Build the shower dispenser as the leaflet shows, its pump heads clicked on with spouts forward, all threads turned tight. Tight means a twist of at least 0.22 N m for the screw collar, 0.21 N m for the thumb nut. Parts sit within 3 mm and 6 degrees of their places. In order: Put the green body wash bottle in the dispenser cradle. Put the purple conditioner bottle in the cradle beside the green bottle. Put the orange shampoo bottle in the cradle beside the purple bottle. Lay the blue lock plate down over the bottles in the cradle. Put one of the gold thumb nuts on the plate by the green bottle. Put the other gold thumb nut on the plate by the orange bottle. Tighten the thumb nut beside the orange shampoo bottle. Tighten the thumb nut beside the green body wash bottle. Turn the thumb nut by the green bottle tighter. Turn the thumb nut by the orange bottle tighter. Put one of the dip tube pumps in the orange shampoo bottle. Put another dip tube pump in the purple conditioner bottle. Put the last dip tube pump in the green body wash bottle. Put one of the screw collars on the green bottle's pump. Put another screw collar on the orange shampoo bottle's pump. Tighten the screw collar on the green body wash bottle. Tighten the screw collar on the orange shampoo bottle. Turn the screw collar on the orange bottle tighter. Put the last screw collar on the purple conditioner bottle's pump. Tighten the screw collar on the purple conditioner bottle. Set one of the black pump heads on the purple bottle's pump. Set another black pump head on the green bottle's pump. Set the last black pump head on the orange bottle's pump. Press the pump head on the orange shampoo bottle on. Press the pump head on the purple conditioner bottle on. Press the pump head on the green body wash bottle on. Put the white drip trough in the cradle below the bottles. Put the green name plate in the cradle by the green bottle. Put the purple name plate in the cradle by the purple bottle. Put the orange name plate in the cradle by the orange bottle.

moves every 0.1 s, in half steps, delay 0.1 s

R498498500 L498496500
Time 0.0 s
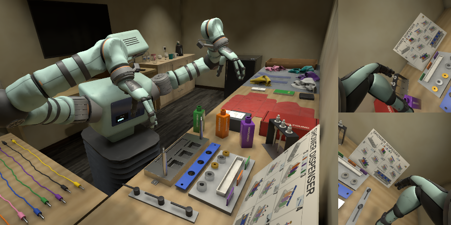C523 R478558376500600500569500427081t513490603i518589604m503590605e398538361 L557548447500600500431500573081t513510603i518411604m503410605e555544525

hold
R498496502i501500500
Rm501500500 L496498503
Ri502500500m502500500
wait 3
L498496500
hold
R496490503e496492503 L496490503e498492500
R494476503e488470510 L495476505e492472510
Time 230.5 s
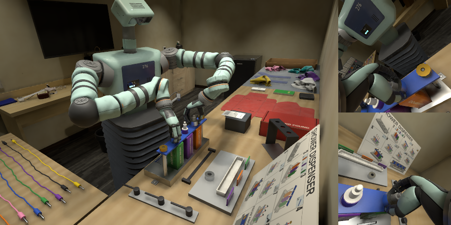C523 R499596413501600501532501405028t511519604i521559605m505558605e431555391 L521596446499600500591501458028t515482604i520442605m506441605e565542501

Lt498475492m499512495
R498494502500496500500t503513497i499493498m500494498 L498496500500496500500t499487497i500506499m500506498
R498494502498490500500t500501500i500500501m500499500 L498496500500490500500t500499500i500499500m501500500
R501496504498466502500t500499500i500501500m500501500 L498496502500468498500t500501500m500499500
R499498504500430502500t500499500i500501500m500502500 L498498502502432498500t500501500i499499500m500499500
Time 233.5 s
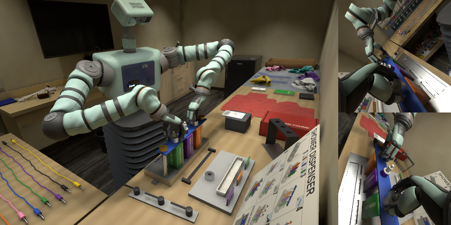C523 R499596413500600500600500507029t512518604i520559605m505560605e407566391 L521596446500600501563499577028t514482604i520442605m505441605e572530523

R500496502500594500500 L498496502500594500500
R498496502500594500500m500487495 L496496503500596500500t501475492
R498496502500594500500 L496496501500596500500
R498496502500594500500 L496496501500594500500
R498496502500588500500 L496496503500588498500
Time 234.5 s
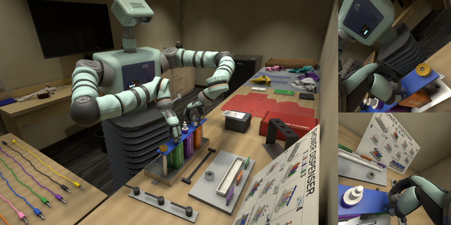C523 R499596413500600500532500405028t512518604i520558605m506559605e431555391 L521596446499600500591501458028t515482604i520442605m505441605e565541501

Rt503519495i498491498m499490497 Lt499481495i499509498m500510497
R496496503500496500500t501507499i499497499m500497499 L498496500500498500500t499494499i500503499m500503499
R496496503500490500500t500499500i500501500m500501500 L498496500500492500500t500501500i500499500m500499500
R498496502500480500500t500499500i500501500 L498496502500480500500t500501500m500499500e507494513
R498498502500466500500t500499500i500502500m500502500 L498496502500464500500t500501500i499498500m500498500
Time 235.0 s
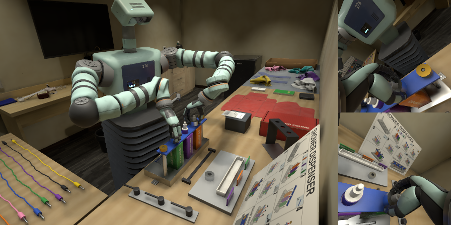C523 R499596413500600500537500407031t512516604i520560605m506561606e430556391 L521596446499600500593501463031t515484605i521441606m505440606e565541501

R498498502500440500500t500498500i500502500m500502500 L498498502500440500500t500502500i500498500m500498500
R496498503500418500500t500495500i500506500m500506500 L498498502500418500500t500505500i500494500m500495500
R496496501500408498500t500496500i500505500 L498496502500408500500t499504500i500494500
R498496500500406498500m500503500e433524500 L498498502500406500500t498502500e519472559
R498498502500406500500t501500500 L498498502500408500500
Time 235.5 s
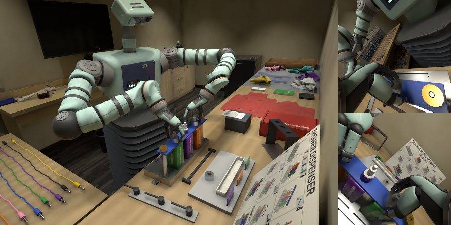C523 R499596414500600500588501452041t512512605i520565605m506566606e415566391 L521596446500600500595500531041t514489605i520435606m505435606e571539515

R498498500500406500500 L500498500498408500500t499499500
R500496500502410498500 L500496500498410500500
R500498500502414498500 L496496503500414500500
R498498502500412500500e521506502 L496496503500414500500
R498496502500410500500 L498496500498412500500
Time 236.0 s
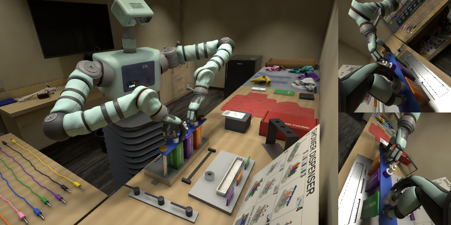C523 R499596413500600500594500535042t513512604i520566605m506566606e407567391 L521596447500600501539499592041t513488605i520433606m505434606e572527523

R500496502500438500500 L500496498496438501500i500501500
R500496502500476498500 L500494498496474501500
hold
hold
hold
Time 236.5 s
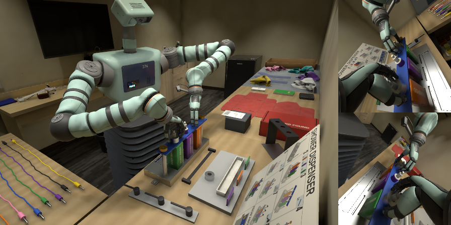C523 R499596414501600500575499566042t513512604i520566605m506566606e412568391 L521596446500600499503501600041t513488605i520434606m505434606e572529520

hold
L500500500
hold
hold
L498498502
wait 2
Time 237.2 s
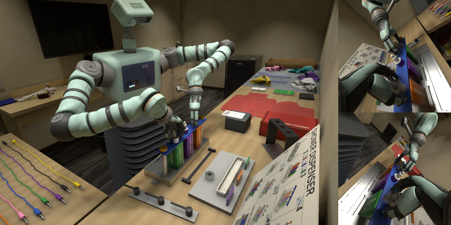C523 R499596414501600500575499566042t513512604i520566605m506566606e412568391 L521596446500600499503501600041t513488605i520434606m505434606e572529520

Rt500505500i500495500m500495500 Lt500495500i500505500m500505500
R500498500m500494500 Li500506500m500506500
Rt500505500i500495500m500494500 Lt499495500i500506500m500506500
Rt500505500i500495500m500494500 Lt499495500i500506500m500506500
Rt500499500i500495500m500494500 Lt499500500i500506500m500501500
Rt500503500i499499500m500498499 Lt500499499i500502499m500502499
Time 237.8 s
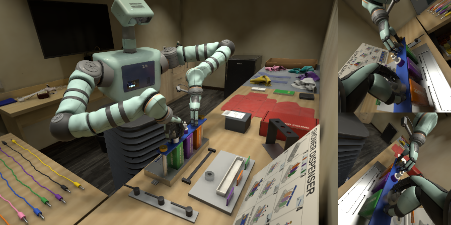C523 R499596413501600500575499566031t513516605i521560606m506560606e412568391 L521596446500600499503501600031t513484605i520441606m505440606e572529520

Rt501515497i499495499m499494497 Lt501489498i499504499m500506498
Rt502527492i498491497m499490495 Lt502477494i498508497m500510496
Rt503529490i498487496m499487495 Lt503469490i498514496m499514494
hold
Rt502528491i499484496m500485495 Lm500515494
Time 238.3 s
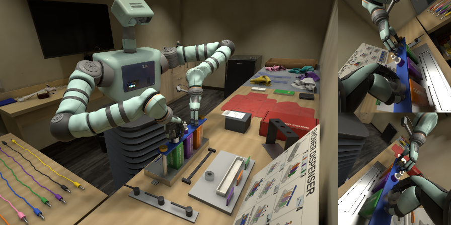C523 R499596413501600500575499566028t513519604i520560605m505559605e412568391 L521596446500600499503501600028t513482604i520443605m505441605e572529520

Li498514496
R498496502500502500500 L498496502500502500500
R498496502500508500500 L498496502500508500500
R498496502500516500500 L500496502500516500500
R498496502500528500500 L498496502500528500500
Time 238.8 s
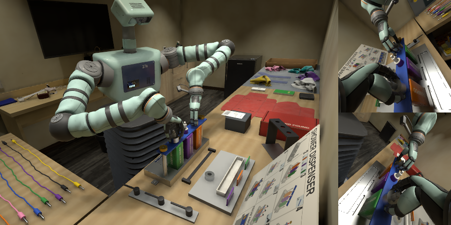C523 R499596413500600500578499563028t512518605i521559605m505558605e412568391 L521596446500600499508501600027t513482604i520443605m506441605e572529521

R498496500500542500500 L498498502502542500500
R498496500500558500500 L498498502502558500500
R498496502500556500500 L498496502500558500500
R498496502500532500500t506529490i497486496 L500496500498532500500
hold
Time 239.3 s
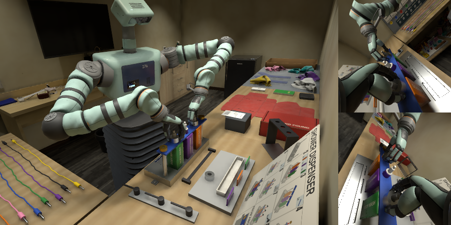C523 R499596413500600500597500525028t509518604i521558605m506559606e407566391 L521596446499600500549500587027t514482604i520443605m506441605e572525522

hold
hold
Rt509529490m499485494
hold
L496496503
hold
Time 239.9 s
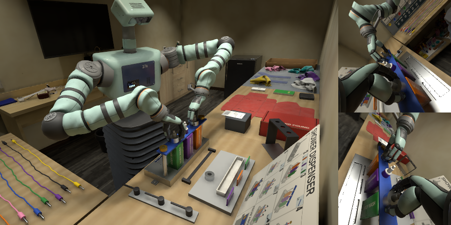C523 R499596413500600500597500524028t510518604i520558605m506559606e407566391 L521596446499600500550500587027t514482604i520443605m506441605e572525522

L498496502
hold
hold
R498496502500508500500t509529489 L498496502500508500500
R498496502500516500500 L498496502500516500500
R498496502500518500500 L498496502500518498500
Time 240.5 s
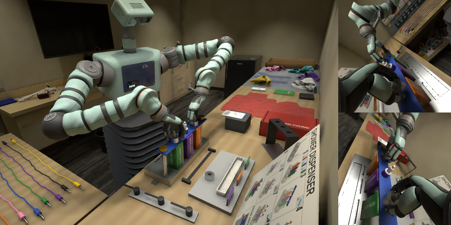C523 R499596413500600500598500522028t510518604i520558605m505559606e407566391 L521596446499600500552500586027t514482604i520443605m506441605e572525522

R498496502500518500500 L498496502500516500500
R498496500500518500500 L498496502500516500500
R498496500498518500500t511529490 L498496502500518500500
R498496502498520500500 L498496502500518500500
R498496502500518500500e505506503 L498496500500516500500
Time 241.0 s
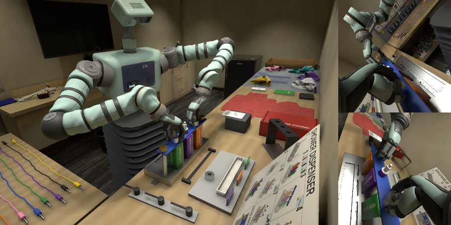C523 R499596413500600500600500506028t510518604i521558605m506559606e406566391 L521596446500600500565500576027t514482604i520443605m506441605e572527522

R498496500500512500500 Lt500472490m499514495
hold
hold
R498496500500508500500 L498496502500508500500
R498496500500516500500 L498496502500516500500
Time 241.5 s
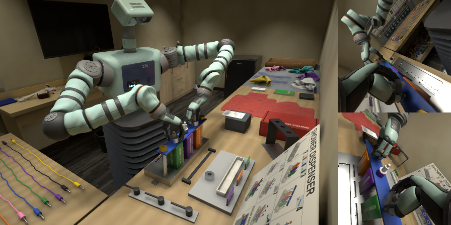C523 R499596413500600500600500498028t512518604i521557605m506559606e407567391 L521596446499600500570500571027t515482604i520443605m506441605e572528522

R498496500500518500500 L498496500500518500500
R498496500500520500500 L498496500500518498500t498472490m499514495
R498496498500520500500 L496496503500518498500e498504490
R498496498500518500500 L496496503500518500500
R498496498500520500500 L498496500500518500500
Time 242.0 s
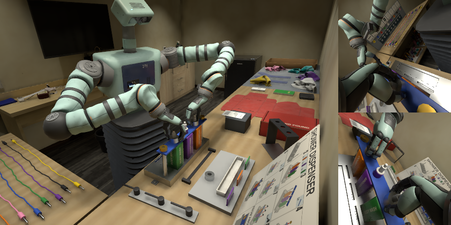C523 R499596414500600501599500483028t511518604i521557605m506560606e408567391 L521596446500600500581500559027t515482604i520442605m505442605e572531520

R498496498498520500500t511530489m498483493 L498496500500516500500
L498496500500510500500
R497496496500506500500
Lt495472490m500513495
hold
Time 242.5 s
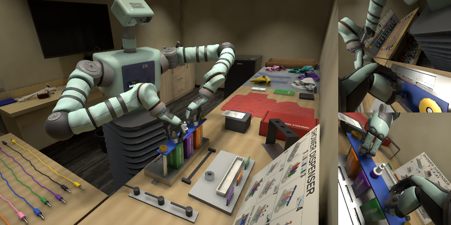C523 R499596414500600500596500473027t510518604i521556605m505560606e409566391 L521596446499600500586501551027t516482604i520442606m505442605e572532519

Rt513530489 L496496501500502500500
R498496498500510500500 L496496501500508500500
R498496498500516500500 L498496500500516500500
R498496498498518500500 L498496500500518500500t494472490
R498496498498520500500 L498496500500518500500
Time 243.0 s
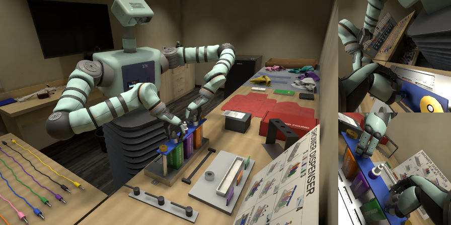C523 R499596414500600501594500467027t511518604i521556605m504560605e410566391 L521596446499600500590501544027t516482604i520442606m504442605e572533519

R498496498500520500500 L496496503500520500500
R498496498500520500500 L498496500500520498500t492472490
R497496496498520500500t504526490 L498496500500518498500
R495496495498520500500t499521492i497489496m500482493 L496496501500518500500
R493496493t495517494
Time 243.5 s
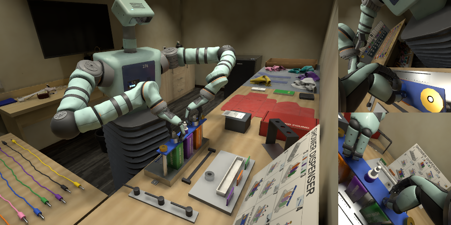C523 R500596414500600500587500451013t526531601i520553604m504559605e413566391 L522596446499600500595501530027t516481604i520442606m504442605e571536516

Rt491512495i498493497m501486494 Lt490473490i499515495
R488496492500502500500
hold
Rt493511496m500486495 L496496499500504498500t489473490i497513496m501514495
Rt492504499i499499499m500491497 L496496499500510498500
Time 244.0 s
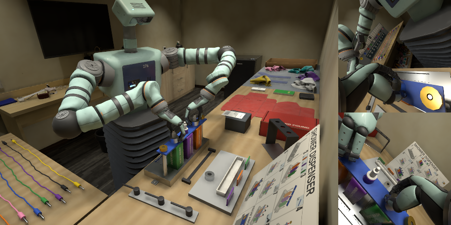C523 R500596414500600500586500448010t526533600i520552604m505559605e414566391 L522596447499600499596501527026t516481604i522443605m504441606e571536515

Rt492488503i500509501m500502499 L495496497502518500500
R490496492t491477504i500516501m500510500 L495496497502520500500
Rt490475504i500516501m500511500 L496496499500520498500
Rt488477501 L496496499500520500500
Rt491490500i500504500m500504500 L498496498500520500500
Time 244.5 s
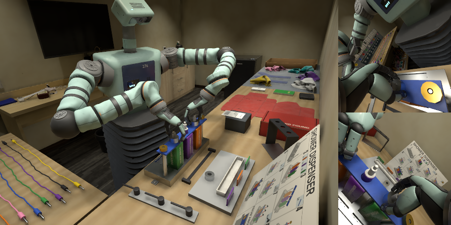C523 R499596413500600500585500448048t517509605i520569605m506569605e413565391 L521596446499600500599501512026t518481604i520443605m503442606e570538513

Rt495499500m500501500 L498496498500520500500
Rt498503500i500499500 L498496498500520500500
L497496496
Rt501502500
hold
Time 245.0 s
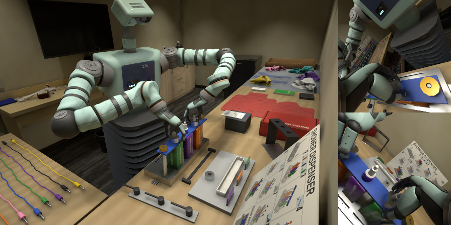C523 R499596413500600500585500448049t512508604i520570605m506570605e414565391 L521596447499600500600501501025t518480604i520444605m504442606e569539510

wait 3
R496498499
hold
R498498498
hold
hold
L497496496500510500500e496494489
L497496496500518498500
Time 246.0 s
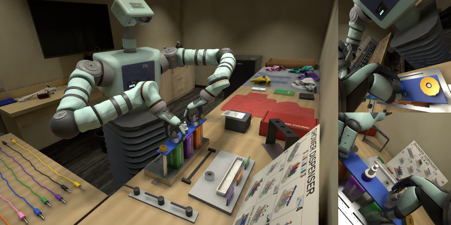C523 R499596413500600500585500448049t513509605i520569605m506570605e413566391 L521596447499600500600501501025t518480604i520444605m504442606e569539510

L497496494500520498500
L497496494500520500500t486474489i499510497m502515494
L497496494500518500500
L497496493498518500500
L497494493498520500500t497475491i498510497m499515494
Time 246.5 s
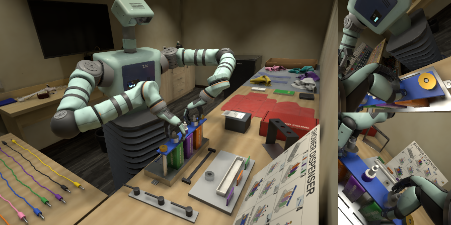C523 R499596413500600500586500448049t513509605i520569605m506570605e413566391 L522596447499600501599501486023t519479604i521446604m506441606e568538507

L496494491500518500500
L496494489500512498500
hold
hold
Lt492478492i498511496
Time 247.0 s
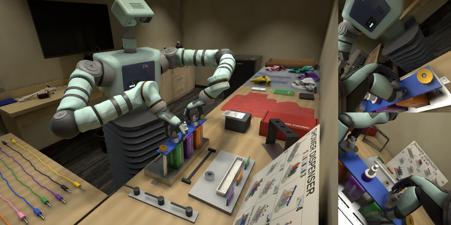C523 R499596413500600500585500448049t513509605i520569605m506570605e413566391 L522596447500600500597500474020t522476604i521446605m506441606e567539505

Lt495484495i498508498m499511496
Lt497494499i499503499m500504499
Lt500501500i500499500m500499500
Li500499500m500499500
L495496495t499501500i500499500m500499500
Lt498502500i500499500m500498500
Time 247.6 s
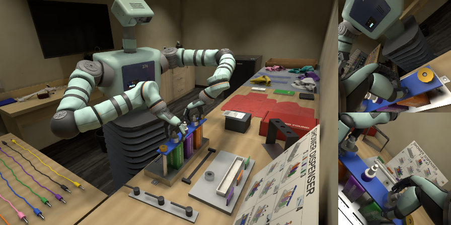C523 R499596413500600500585500448049t513509605i520569605m506570605e413566391 L522596446500600500597500474025t525479604i521443605m507439606e567539504

Lt495506500i499495499m500495499
Lt491512500i499488499m499490499
Lt488519499i499480499m499487499
Lt491515500i499484500
Lt496507500i499492500
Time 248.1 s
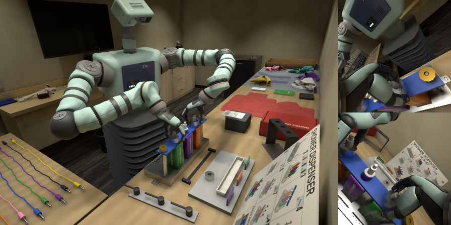C523 R499596413500600500585500448049t513509605i520569605m506570605e413566391 L521596446500600500597500474054t515494604i521428605m506428605e567538504

Li500500501
hold
Lt500499500
R498494502 L500494502
R498478502 L500476502
R498458500 L498454500
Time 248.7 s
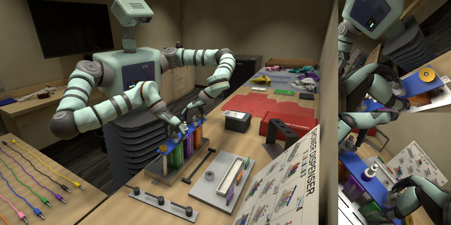C523 R499595413500600500586500448049t513509605i520569605m506570605e414564390 L521594446500600500597500474060t513497604i520425606m506424605e567537504

R495434497 L499432494500494500500
R491420485500502500500 L502424487500488500500
R482436459500506500500 L503452473500478500500
R471458432500508500500 L506488458500470500500e493510487
R464470417500508500500e443488499 L507504452500466500500
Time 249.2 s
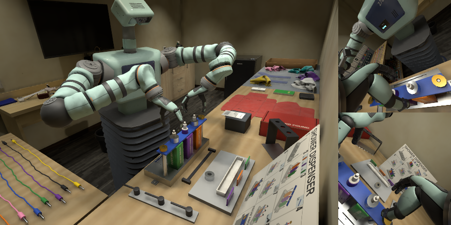C523 R496580406500600500584500446049t513509605i520569605m506570605e412554388 L522581441500600500599500487060t513497604i520425606m506424605e566530504

R461474414500510500500e447492502 L507506452500464500500
R462476416500510500500 L508506454500462500500e493518483
R464476417500510500500 L508504454498464500500e493524487
R464476417498510500500 L508506456498464500500e493520485
R464476417498510500500 L508506456498464498500
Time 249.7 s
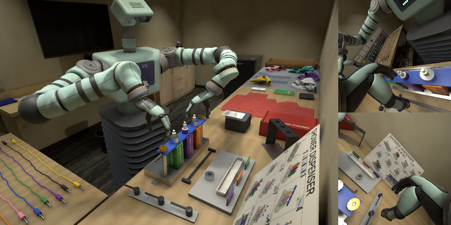C523 R485572379500600501578500438049t513509605i520569605m506570605e395549388 L525584426499600501597501525060t513497604i520425606m506424605e564536499

R464476415498510500500 L508506454498464498500
R462474416498510500500 L508504454500464500500
R464476419498508500500 L508504454500464500500
R468478427498508500500 L508504454498464500500
R473480442500508500500 L508506456498462498500
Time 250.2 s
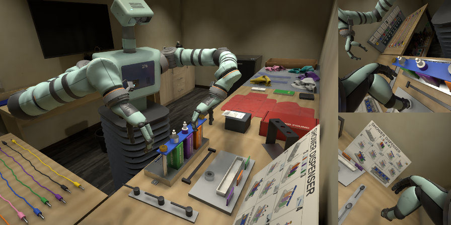C523 R476567358500600501573500432049t513509605i520569605m506570605e390546389 L527585413499600501585500553060t513497604i520425606m506424605e562536495

R483484463 L508508456498464498500
R493492483498502500500 L508514456498464500500
L508528458498466500500
R501496504 L507544464498470498500e479512473
L505558473500476498500
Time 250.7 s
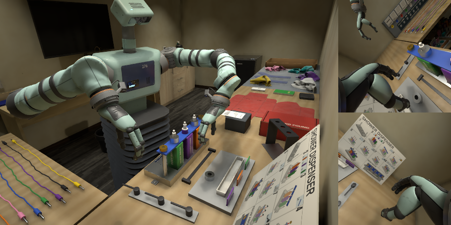C523 R472565350500600500571500430049t513509605i520569605m506570605e389545389 L529593399499600500560500580060t513497604i520425606m506424605e556537488

L503562483500484498500
L500562492498492498500
L502558498498496498500
L500554502
L499548504
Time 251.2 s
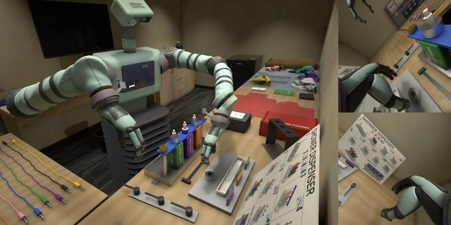C523 R472565350500600500571500430049t513509605i520569605m506570605e389545389 L530609396500600500553500585060t513497604i520425606m506424605e553545485

L501538504
L498520502
hold
hold
hold
hold
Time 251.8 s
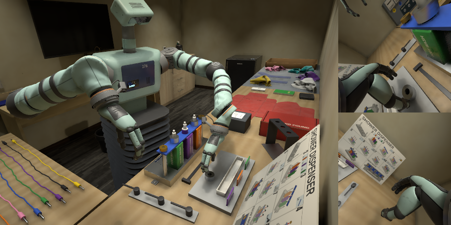C523 R472565350500600500571500430049t513509605i520569605m506570605e389545389 L530616396500600500553500585060t513497604i520425606m506424605e551551484

L501496504
R501494506 L501496506
R503494507 L501496506
hold
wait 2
L500518502500498500500t500494500i500503499m500505500
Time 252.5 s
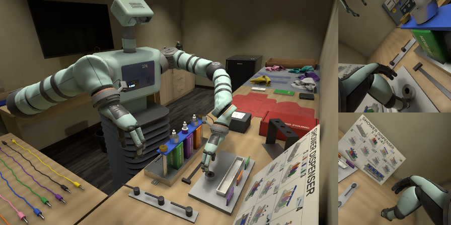C523 R473565351500600500571500430049t513509605i520569605m506570605e389545389 L530616396500600500553500585060t513497604i520425606m506424605e552551485

L500540502t500493500e484528491
L499546504i500504500m500505500e482532491
L499540504t499495500i500506500m500505500e482532493
L501528504t499495500m500505500e485526495
L501518504i500505500m500505500e489518494
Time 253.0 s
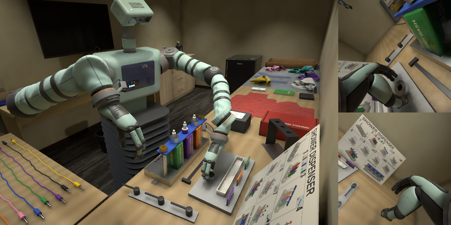C523 R473565351500600500571500430049t513509605i520569605m506570605e389545389 L530626396500600500552500585046t513490604i520431605m506431605e548558484

Lt500496500i500505500m500505500
Lt500496500i500505500m500505500
L498496502i500505500m500505500
Lt500497500i500505500m500505500
Lt500497500i500504500m500505500
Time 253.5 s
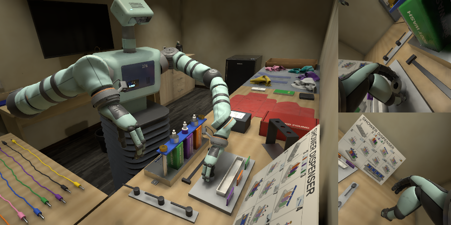C523 R473565351500600500571500430049t513509605i520569605m506570605e389545389 L530628396500600500552500585034t512484604i520437605m506438605e548558483

Lt500501500i500504500m500499500
Lt500499500i499500500m499500500
Lt501493499i499502500m500503499
L501492504t501486498i499504499m500507498
L501484504t501488498m500506498
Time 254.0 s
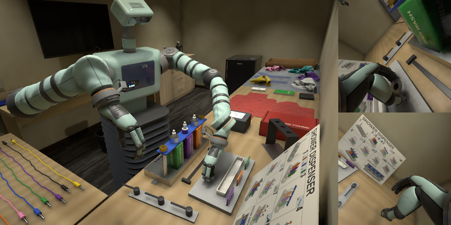C523 R473565351500600500571500430049t513509605i520569605m506570605e389545389 L530628396500600500552500585032t512484604i520440605m505440605e548558483

L499470504t501488498i500506499m500507498
L497454505500498500500
L494432513500492500500i499506499
L488420525500486500500t500488498
R499496504 L479422539500476500500t501486497i499507498m499507498e528400519
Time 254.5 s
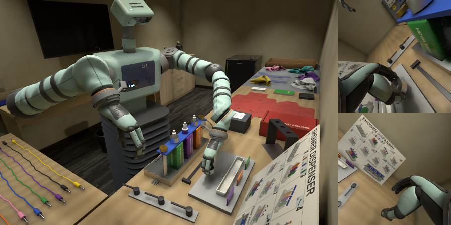C523 R473565351500600500571500430049t513509605i520569605m506570605e389545389 L529619397500600500550500587029t513483604i520441605m506441605e552550485

L472428548500468502500t501484496m499508498e513378514
L469432553500466502500i499508498e496374513
L470434555500466502500e484384513
L470434555502466502500e483404519
L470434555502466500500e491428526
